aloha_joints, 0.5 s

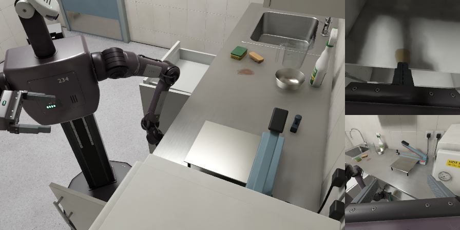R joints 70 49 -23 129 -65 22 -76, 373 -3 1272, 13 93 -34, 99 -16 -5, 110. L joints -30 57 -55 93 59 -40 -100, 210 453 610, 52 53 -67, 71 -71 0, 0. Torso joints 697. Camera 1027 155 1788, -69 22 -69, 34 94 -4
[-0.522, 0.986, -0.966, 1.621, 1.034, -0.690, -1.743, 0.00, 1.224, 0.847, -0.405, 2.250, -1.134, 0.389, -1.318, 1.00, 0.697]

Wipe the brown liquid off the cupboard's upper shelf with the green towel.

[-0.326, 0.842, -0.907, 1.226, 0.762, -0.538, -1.586, 0.00, 1.223, 0.847, -0.405, 2.251, -1.133, 0.389, -1.318, 1.00, 0.697]
